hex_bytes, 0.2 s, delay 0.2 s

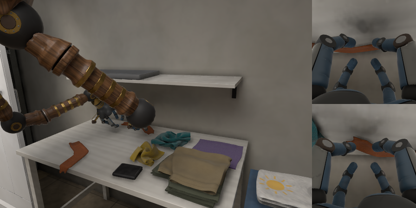R -98 473 1289, 24 79 56, -43 -43 79, 57, tips 0 -38 179, 38 0 179, 0 39 179, -38 0 179. L -290 474 1387, 43 77 46, -89 45 8, 58, tips 0 39 179, 39 0 179, 0 -38 178, -39 0 179. Base. Camera 545, -1 25 97, 100 3 0

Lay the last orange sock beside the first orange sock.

7A685D874800800800B448008008008008008008008008008008008007367818DA8127E57DFB3B800800800800800800800800800800800800800800800
